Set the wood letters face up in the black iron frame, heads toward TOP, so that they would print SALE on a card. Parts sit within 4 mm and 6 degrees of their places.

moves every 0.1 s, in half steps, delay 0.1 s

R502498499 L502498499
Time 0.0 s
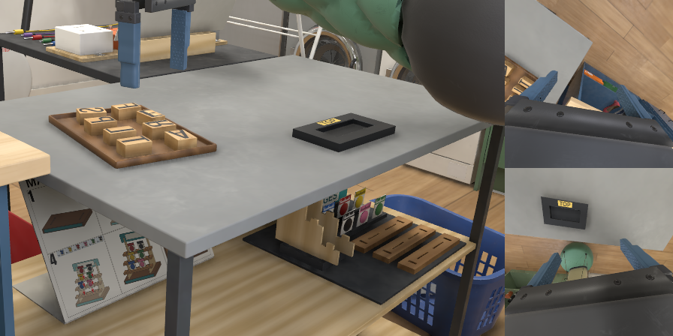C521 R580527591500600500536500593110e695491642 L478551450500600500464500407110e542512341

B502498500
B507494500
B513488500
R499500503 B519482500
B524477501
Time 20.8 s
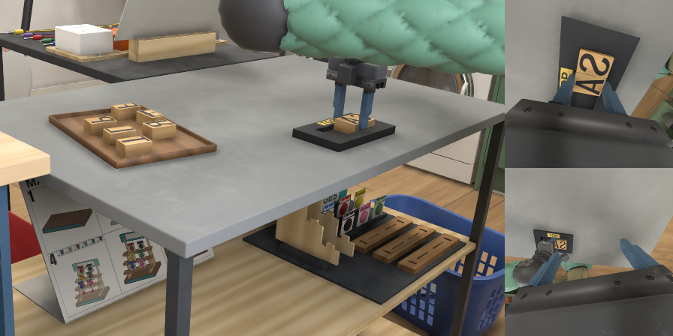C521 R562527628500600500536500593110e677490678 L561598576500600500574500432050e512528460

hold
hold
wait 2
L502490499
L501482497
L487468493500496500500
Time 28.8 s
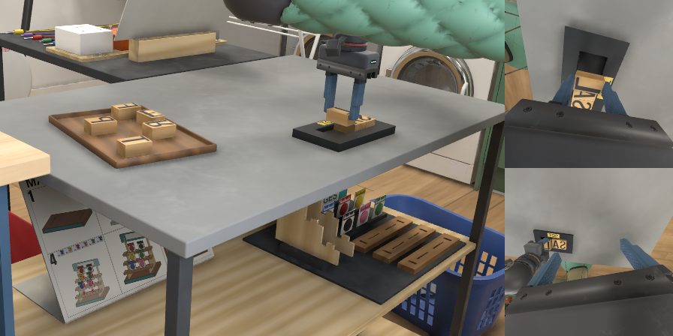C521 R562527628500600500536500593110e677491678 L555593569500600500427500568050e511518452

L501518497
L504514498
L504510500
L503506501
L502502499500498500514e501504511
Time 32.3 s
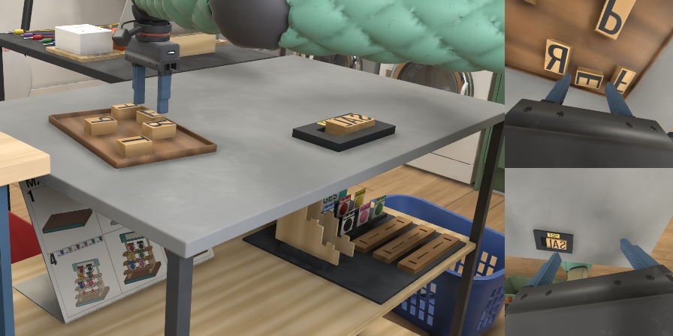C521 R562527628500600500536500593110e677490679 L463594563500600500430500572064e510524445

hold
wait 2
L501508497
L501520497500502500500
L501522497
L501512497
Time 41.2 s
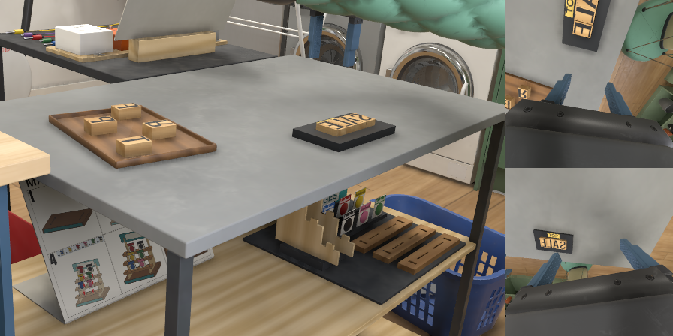C521 R562527628500600500536500593110e677490679 L543561543500600500574500432064e512508421

done
